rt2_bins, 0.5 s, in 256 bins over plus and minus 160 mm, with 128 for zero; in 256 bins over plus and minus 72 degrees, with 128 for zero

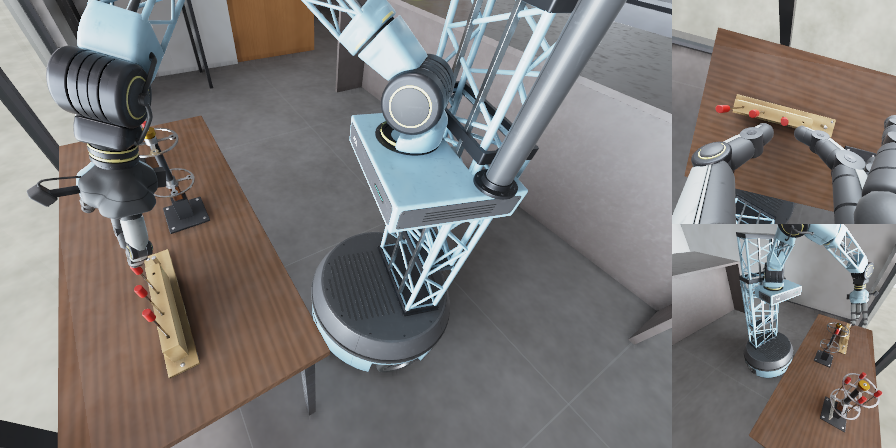R 667 208 966, 26 15 -95, 49 -87 0, 28, tips 0 -26 175, 30 125 157, 0 24 178, -30 124 158. Base. Camera 396 605 1422, -18 -64 -75, -98 21 5

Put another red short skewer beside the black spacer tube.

0 129 129 123 128 128 128 209 128 128 128 128 128 128 128 128 128 128 128 128 128 128 128
